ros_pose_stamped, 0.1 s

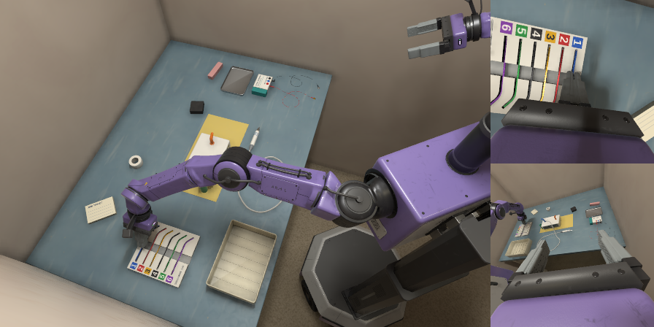R 418 -121 1236, 48 76 -43, 82 -57 -11, 94. L 287 811 835, -36 30 -88, 64 77 0, 2. Base. Camera -131 550 1894, 47 -13 -87, -35 -94 -5
right_pose: {position: {x: 0.4185, y: -0.1213, z: 1.2355}, orientation: {x: -0.763, y: -0.367, z: -0.449, w: 0.285}}
right_gripper: {position: 0.0940}
left_pose: {position: {x: 0.2872, y: 0.8115, z: 0.8351}, orientation: {x: -0.329, y: -0.913, z: -0.081, w: 0.226}}
left_gripper: {position: 0.0019}
base: {forward: 0.0000, left: 0.0000, turn_left: 0.000}

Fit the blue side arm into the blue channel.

right_pose: {position: {x: 0.4185, y: -0.1216, z: 1.2355}, orientation: {x: -0.763, y: -0.367, z: -0.449, w: 0.285}}
left_pose: {position: {x: 0.2873, y: 0.8115, z: 0.8309}, orientation: {x: -0.329, y: -0.913, z: -0.081, w: 0.226}}
left_gripper: {position: 0.0000}
